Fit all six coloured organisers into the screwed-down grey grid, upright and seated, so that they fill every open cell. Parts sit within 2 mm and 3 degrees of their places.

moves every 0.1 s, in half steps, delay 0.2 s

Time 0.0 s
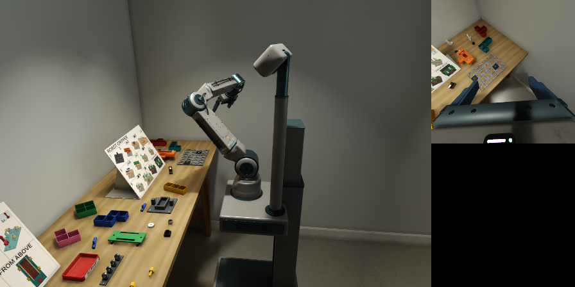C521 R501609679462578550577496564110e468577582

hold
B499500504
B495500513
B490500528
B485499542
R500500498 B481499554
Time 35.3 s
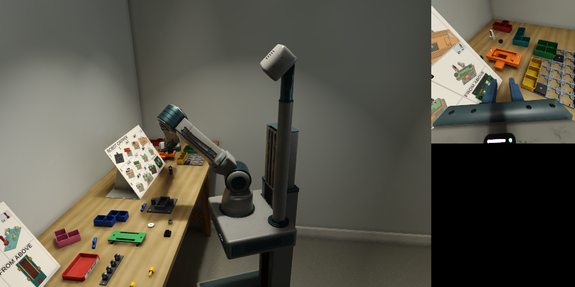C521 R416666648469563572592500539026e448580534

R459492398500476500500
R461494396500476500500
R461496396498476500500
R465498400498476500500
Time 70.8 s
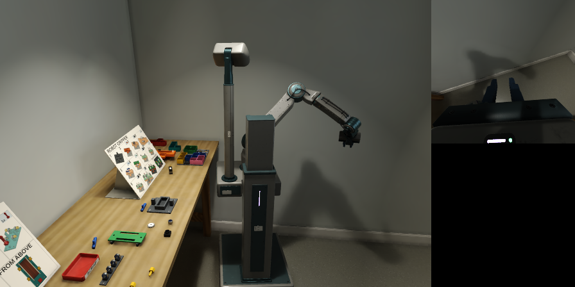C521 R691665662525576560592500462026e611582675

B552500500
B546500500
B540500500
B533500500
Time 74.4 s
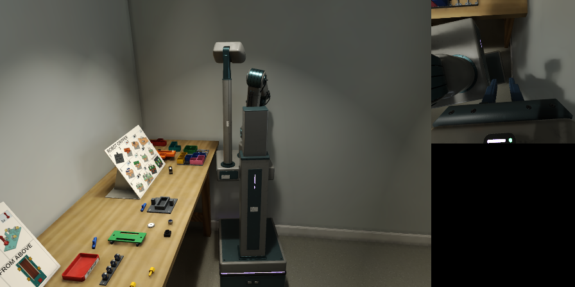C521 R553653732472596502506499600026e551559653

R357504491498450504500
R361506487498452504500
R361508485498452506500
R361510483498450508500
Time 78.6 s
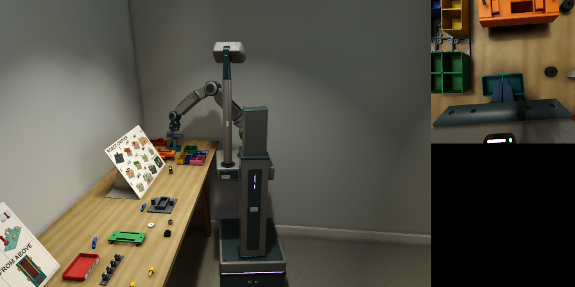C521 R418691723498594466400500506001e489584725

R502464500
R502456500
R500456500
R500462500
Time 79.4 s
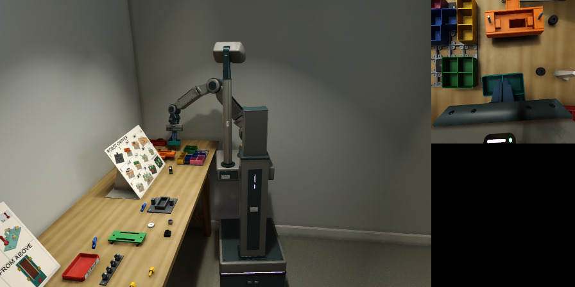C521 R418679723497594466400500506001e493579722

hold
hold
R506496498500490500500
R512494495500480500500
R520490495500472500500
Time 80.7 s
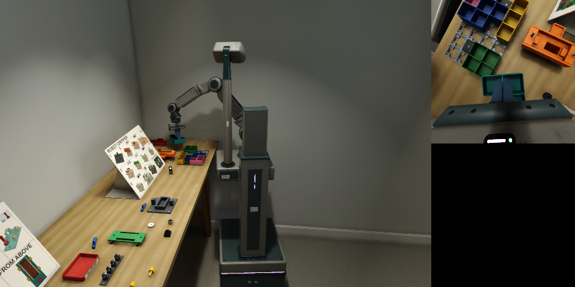C521 R429675720517594470413499450001e495577722

R526494495500460498500
R526496495500460498500
R526494493500460500500
R526494495500460500500
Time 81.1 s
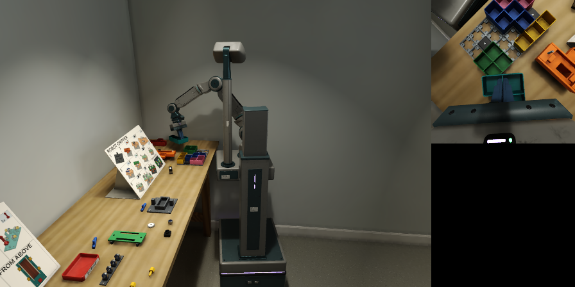C521 R433674719524594476429500429001e496576721

R524496495500460500500
R522498495500460500500
R524496495500460500500
R524496495500460498500
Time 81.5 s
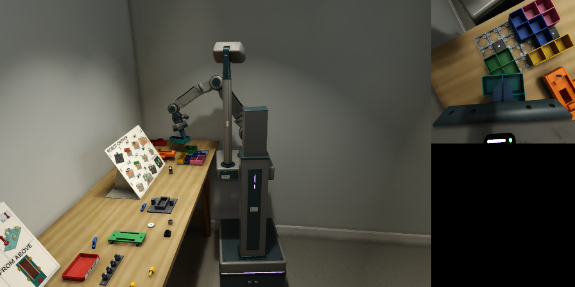C521 R439673718530594485457499410001e498574719

R524498495500460498500
R524500495502460500500
R524498495502460500500
R522498495500460500500
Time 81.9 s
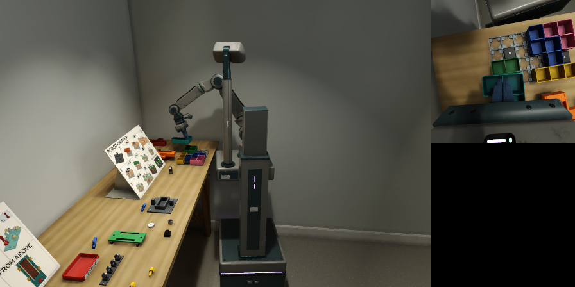C521 R444673717534594493482499402001e499572718

R520500495500462500500
R522500495500460500500
R522500495500460500500
R522500497500460500500
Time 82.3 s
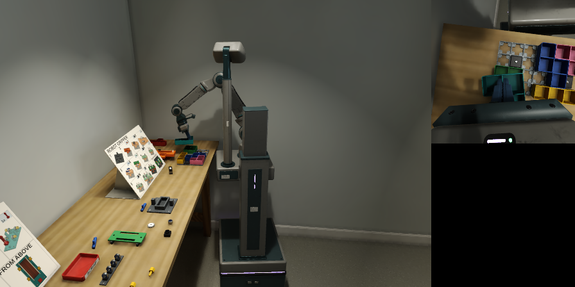C521 R449673716534594505516499401001e503569715

R522502495500460500500
R522502495500460500500
R520502495500460500500
R520502495500460498500
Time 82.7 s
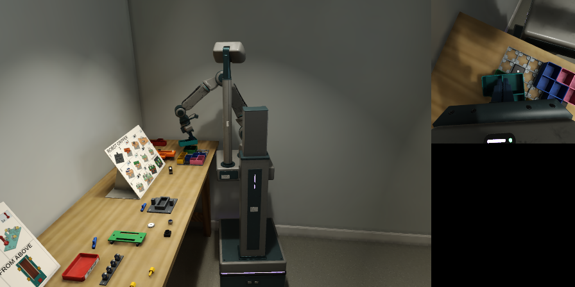C521 R454673715530594515545499411001e507566712

R520502493500460498500
R520504493500460500500
R522504495500460500500
R520504495500462500500
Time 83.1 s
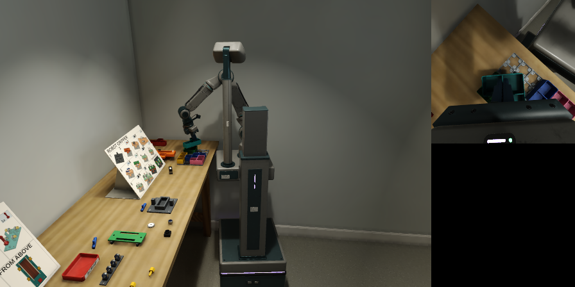C521 R458674714526594522567499426001e510564710

R518504493500462500500
R520506493500460500500
R520506493500460500500
R520508493500460500500
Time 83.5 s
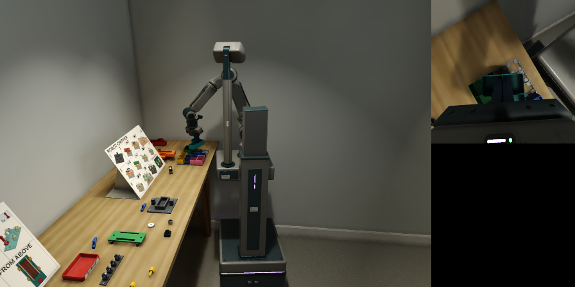C521 R462675713518594529586499449001e515561707

R518508493500462500500
R514508495500468500500
R512506495500476500500
R506504498500486500500
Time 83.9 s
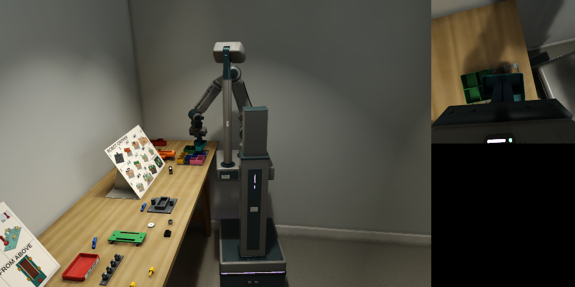C521 R466677711509594533597499476001e521558703

R504502498500494500500
hold
R500500500500498500500
hold
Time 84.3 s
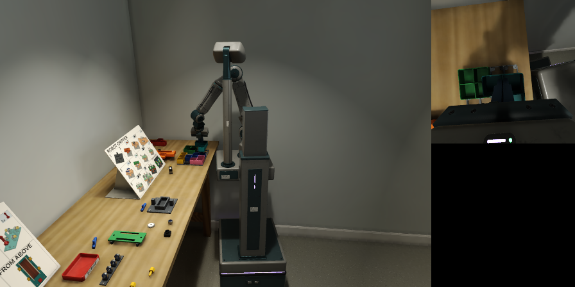C521 R467678711506594533599499485001e523557701

hold
hold
R509508522500498502500
R514516541
R512516533498498500500
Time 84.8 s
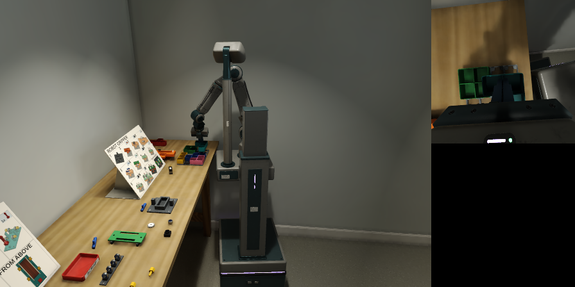C521 R467678711506594533599499486001e523557701

R503512512
R500514500500500500500
R500516498
R500518500
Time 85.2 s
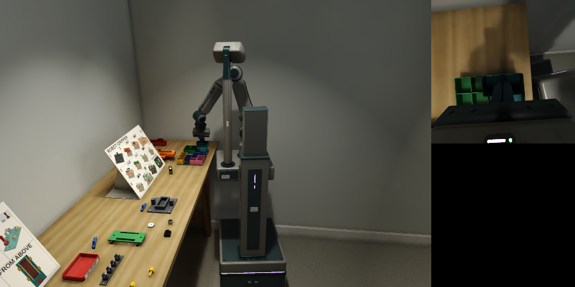C521 R469681717505594533599499487001e523558703

R500516500
hold
hold
R502500500
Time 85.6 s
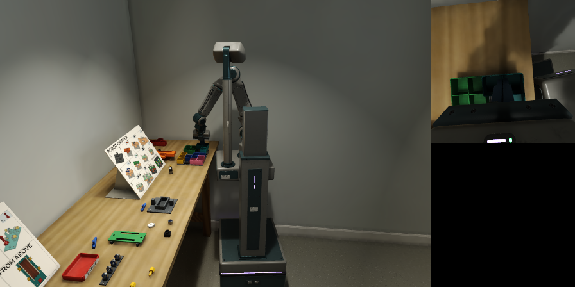C521 R469684717505594533599499487001e520559706

hold
hold
R500508500
R500516500
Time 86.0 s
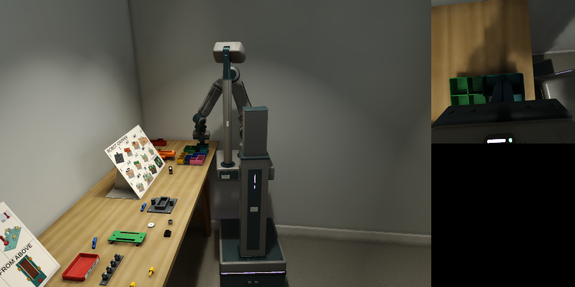C521 R469685717505594533599500487001e519559706

R500520500
R500518500
R500516498
R500514500
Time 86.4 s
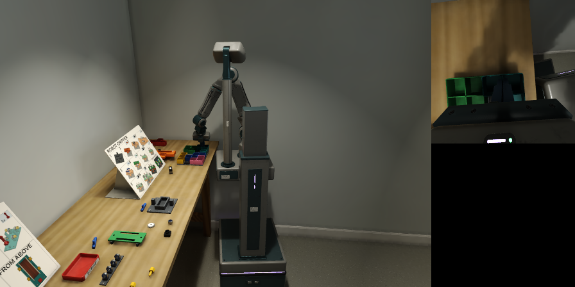C521 R469688717505594533599499487001e517561707

R500510500
hold
hold
R500508500500500500525
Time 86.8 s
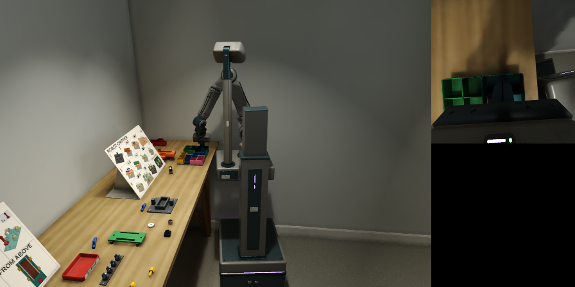C521 R469690716505594533599499487001e515562709

hold
R500502502
hold
R502496500
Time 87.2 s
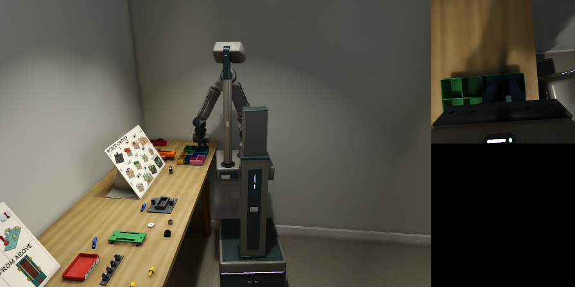C521 R469690716505594533599499487026e514562709

R502470500
R494442502
R459440514506500500500
R421458528510502500500
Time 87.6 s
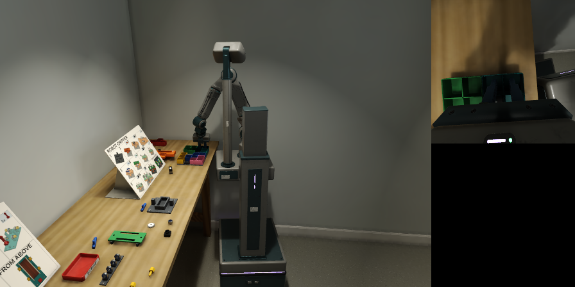C521 R469686717505594533599499487026e519559706

R399472533510502498500
R398474535512502497500
R398476535514502499500
R398480535514502499500
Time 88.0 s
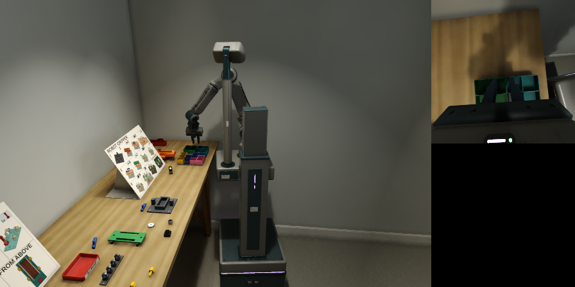C521 R455678721506592538599499486026e514562709

R398484537514502499500
R398484537514502499500
R400486539516502499500
R400488539516502499500
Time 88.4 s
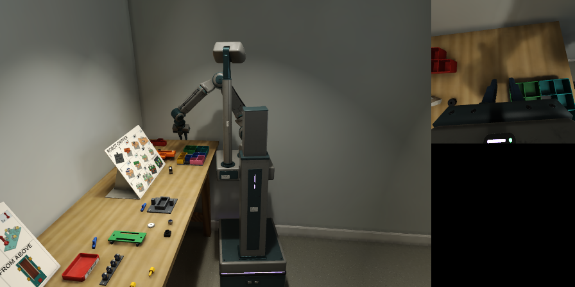C521 R432673729508588546599499484026e499571715

R400492541518502499500
R398496543520502497500
R400504545520502497500
R404510545520502499500
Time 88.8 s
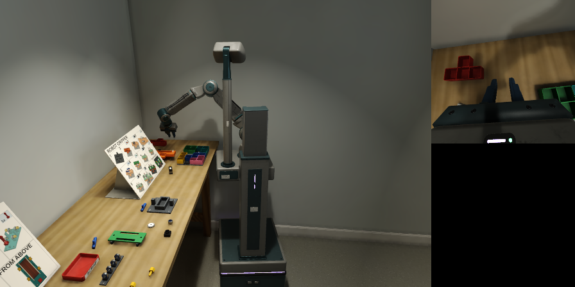C521 R410671737510582556598500482026e483584715

R424512540518502499500
R445514529516500499500
R469510517510500500500
R486506507
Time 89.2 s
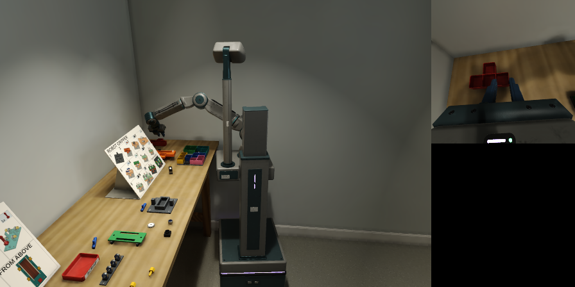C521 R391673746514574566598500480026e467603711

hold
R500500502
hold
R500500500502500500500
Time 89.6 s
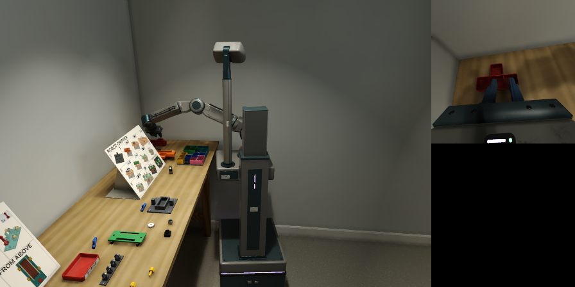C521 R386675748514571569598500480026e463610709

R500500500
hold
hold
hold
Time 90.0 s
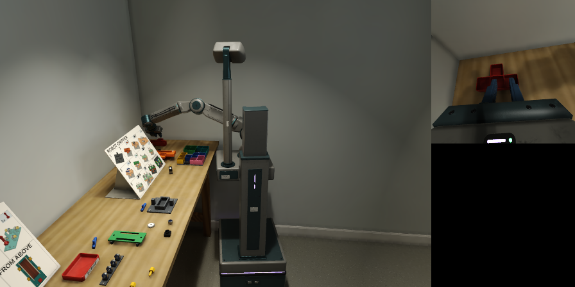C521 R386675748514571569598500480026e463610709

R505518512
R507538526500498500500e503512524
R507546530
R505544524498498500500
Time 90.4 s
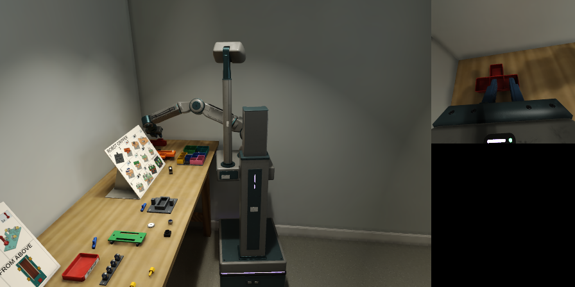C521 R387679751514571569598500480026e463611711

R503538512
R502532506
R500522502
R500512500
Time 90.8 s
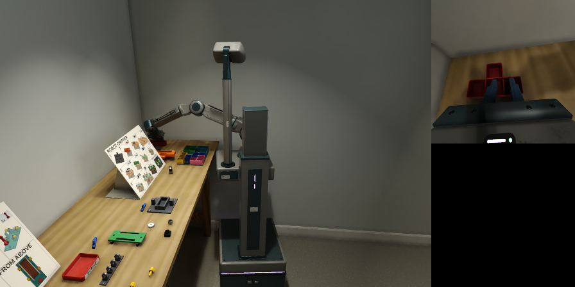C521 R388686754513571569598500481026e463614714

hold
hold
R500500500500500500474
hold
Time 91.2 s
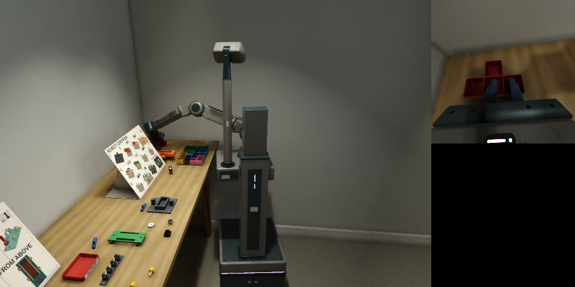C521 R388689754513571569598500481026e462615714

hold
hold
R502498500
R502488500
R500478500
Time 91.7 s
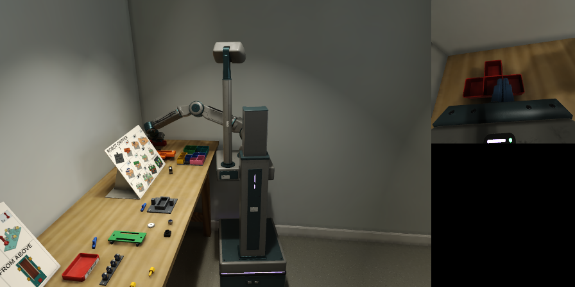C521 R387689754513571569598500481001e462616714

R500464500
R502456500
R502454500
R502462500
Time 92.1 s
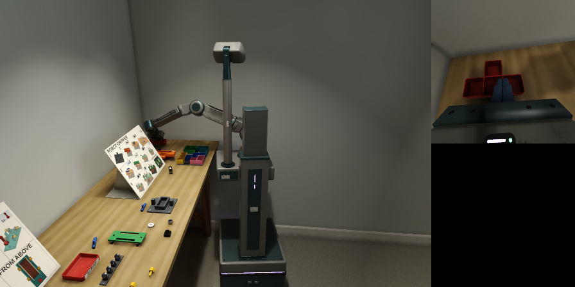C521 R387683754513571569598500481001e463612714

R500478500
hold
hold
hold
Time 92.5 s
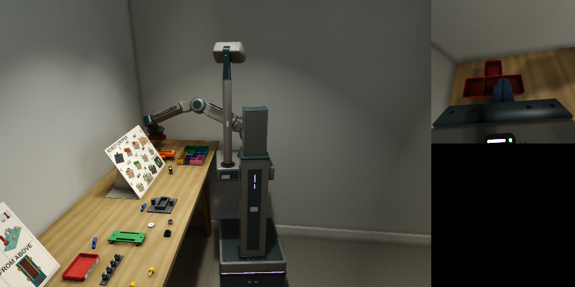C521 R388677754513571569598500481001e464610713

hold
Re498496490
hold
R502498496500498500500e501486480
R508496496500490500500e511466481
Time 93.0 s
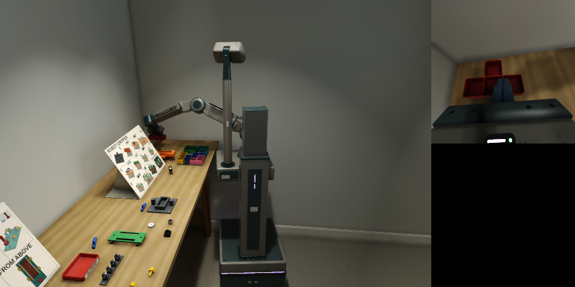C521 R388677755513571569598500481001e464609712

R516492489500480502500e528444491
R525490485498470502500
R533490480496462500500
R535490474494458498500
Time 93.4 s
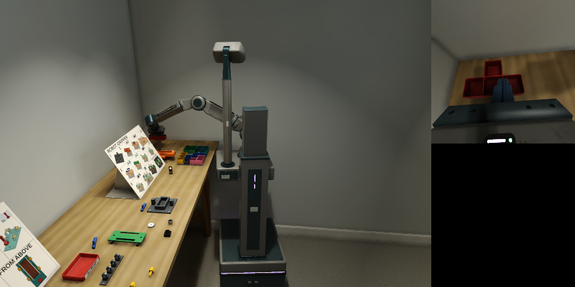C521 R389676753508571570599500489001e467602709

R535492474494458498500
R533494474496458498500
R535494474496458500500
R537494474496458498500
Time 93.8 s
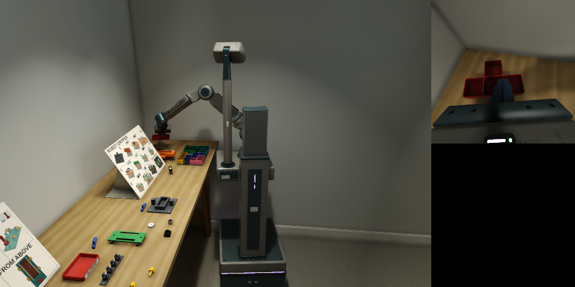C521 R396674748487574567598500519001e480586711

R537494472496458498500
R535496472496458498500
R535496472496458496500
R537496472496458496500
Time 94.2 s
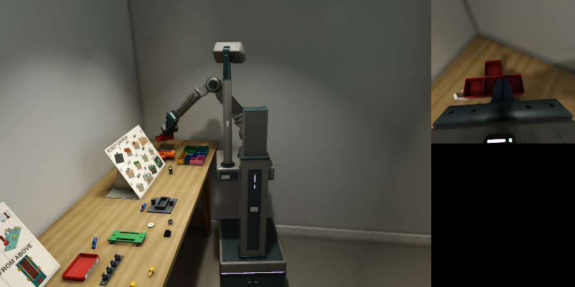C521 R404673743468575557587501549001e492574710

R537496472498458498500
R537496472498458498500
R537496472498458496500
R537496472498458496500e546480504
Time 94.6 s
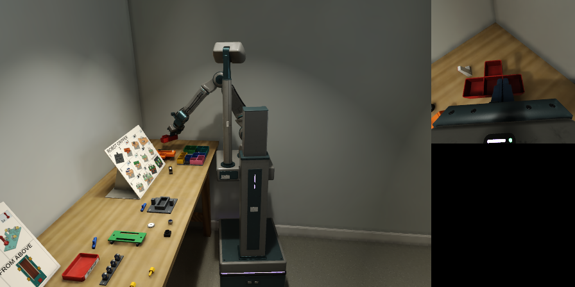C521 R412672737453577543568501574001e504567709

R537496472498458496500
R537498472498458496500
R537498470498456496500
R537498470500456498500
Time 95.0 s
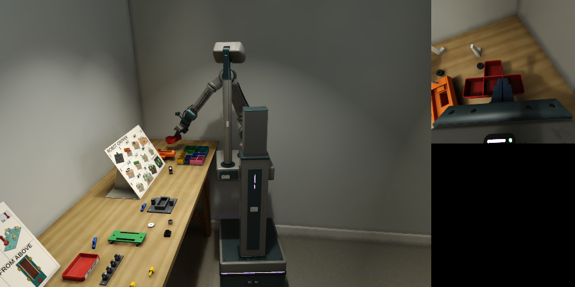C521 R420672731444579525541501591001e514562709

R537498472500458498500
R537500472500458496500
R537500470500458496500
R537500470500458496500
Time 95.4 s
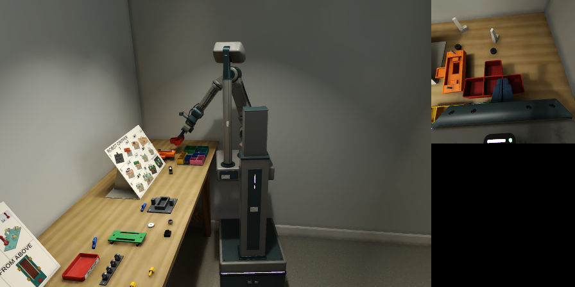C521 R429671723440580503506501600001e522559705

R537498472500458498500
R537500472500458498500
R535500472500458498500
R533500472500456498500
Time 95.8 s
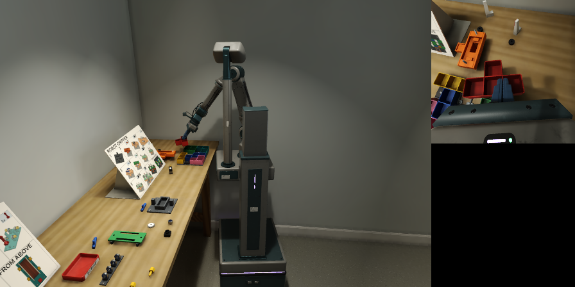C521 R437670717444581485475501597001e526558704

R531500473500456500500
R529500475500458500500
R529502473500458500500
R525502473498458500500
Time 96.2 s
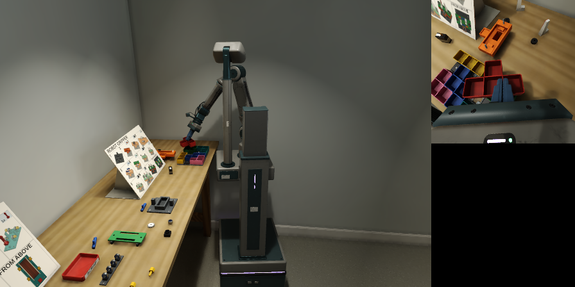C521 R443670712450581470448500586001e526557705

R523502473498458500500
R519504475496458502500
R513504473496458502500
R507506476494458502500e471514523
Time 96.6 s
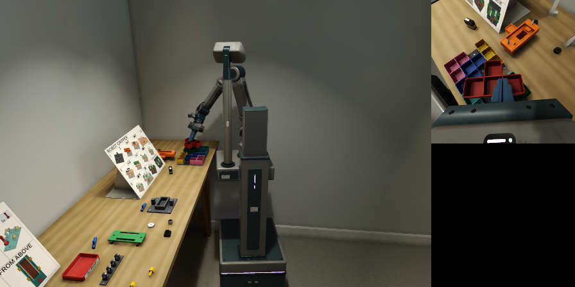C521 R449671706462581455424501565001e525558707

R499510474492458504500e463520530
R489514475488458505500
R481516479486462505500
R479516483486470503500
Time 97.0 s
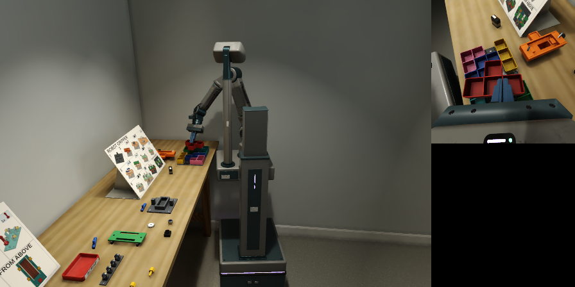C521 R450672700476578442408500538001e520561713

R481516487490480502500
R488512493494488502500
R494506496496494500500
hold
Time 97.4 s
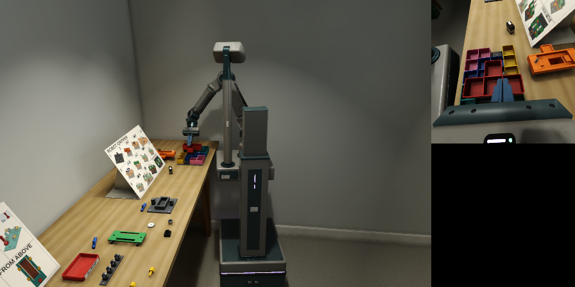C521 R446676696489571430401500515001e509569723

R500500500
hold
R500500500
hold
hold
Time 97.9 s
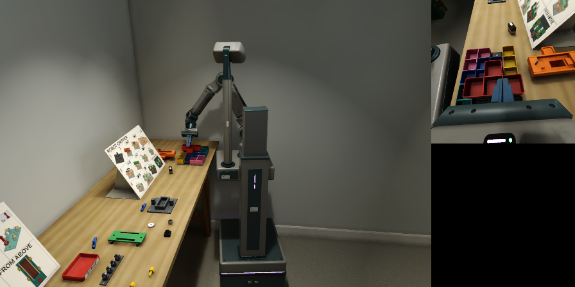C521 R445676696491570429401500513001e508570723

R498504500
R498510500498500500500
R498516500
R500520502
R500524500
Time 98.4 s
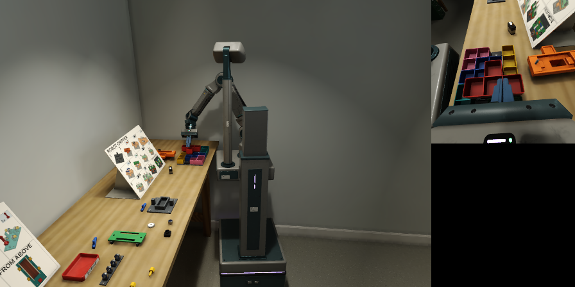C521 R445678696491569429401501513001e507571725

R500528500
R500526500
R502524500
R502520500
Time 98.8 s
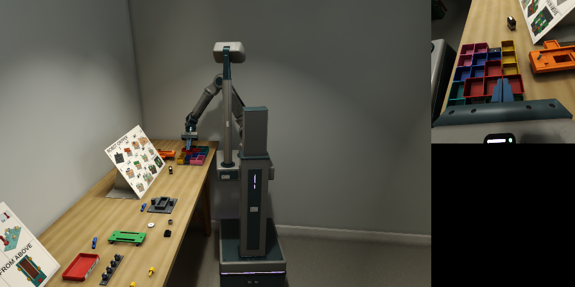C521 R445683696491569429401501513001e505574727

R500516500
R500510500
hold
hold
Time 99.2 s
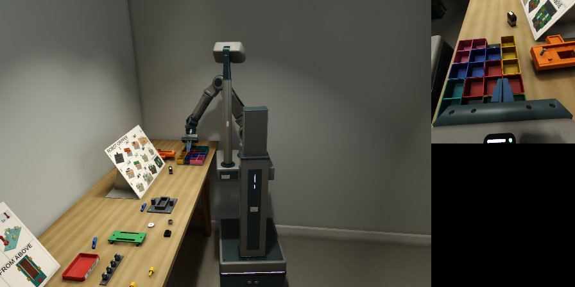C521 R445687696491569428401500513001e503576729

R500508500500500500525
hold
hold
hold
R500486500
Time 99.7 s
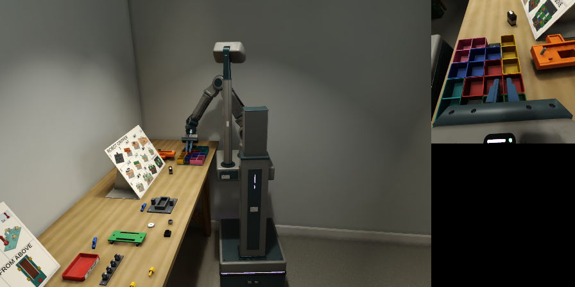C521 R445687696491569428401500513026e503576729

R500462500
R502436508500500500512
R505418522
R508416542500500500526
